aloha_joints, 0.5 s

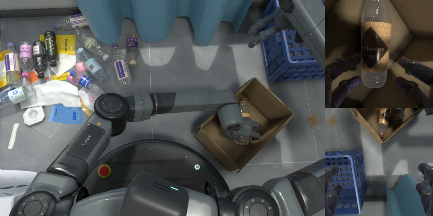R joints 87 76 -78 105 91 -98 -61, 603 -452 416, 0 0 -100, 0 100 0, 151, tips 22 -87 176, 22 87 176, -22 87 176, -22 -87 176. L joints 59 -15 -104 62 -107 49 -18, 332 -400 69, -7 -41 -91, -12 -90 41, 72, tips 22 46 176, 22 -45 176, -22 -45 176, -22 45 176. Torso joints 9. Camera 147 -39 1291, 25 -1 -97, -4 -100 0
[1.025, -0.263, -1.809, 1.079, -1.865, 0.860, -0.311, 0.47, 0.022, 0.046, 0.176, 0.022, -0.045, 0.176, -0.022, -0.045, 0.176, -0.022, 0.045, 0.176, 1.512, 1.320, -1.366, 1.826, 1.594, -1.718, -1.065, 1.00, 0.022, -0.087, 0.176, 0.022, 0.087, 0.176, -0.022, 0.087, 0.176, -0.022, -0.087, 0.176, 0.009]

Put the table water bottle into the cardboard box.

[1.196, -0.218, -1.703, 1.289, -1.815, 1.011, -0.198, 0.48, 0.022, 0.046, 0.176, 0.022, -0.046, 0.176, -0.022, -0.046, 0.176, -0.022, 0.045, 0.176, 1.512, 1.320, -1.366, 1.826, 1.594, -1.718, -1.064, 1.00, 0.022, -0.087, 0.176, 0.022, 0.087, 0.176, -0.022, 0.087, 0.176, -0.022, -0.087, 0.176, 0.009]
